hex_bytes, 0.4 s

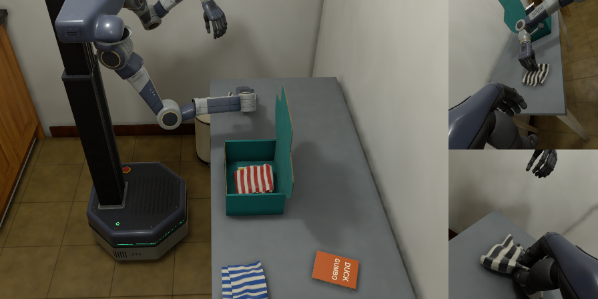R 62 1217 1560, -1 93 37, -2 -37 93, 1, tips 15 37 126, 21 53 126, 4 52 127, -13 47 122, -27 48 109. L -58 1045 1859, 3 100 -5, -54 6 84, 47, tips 16 -16 125, 21 -77 125, 4 -77 125, -13 -78 122, -28 -80 109. Base. Camera 2044, 0 69 72, 100 0 0

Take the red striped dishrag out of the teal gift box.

800800800800800800CD67E266C85F80A9518427F391382D80C8917F77F48D2803800800800800800800836800800800800800800800800800800800800800800800800800800
